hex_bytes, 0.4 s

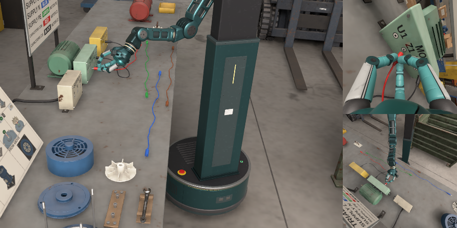R -295 754 1759, -85 52 3, -23 -43 88, 3, tips 0 -14 152, 2 1 148, -11 7 152. Base. Camera 815, 3 49 87, 100 -5 0

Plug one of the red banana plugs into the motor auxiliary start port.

81480A827800800800FFF800800800800800800800800800800800800
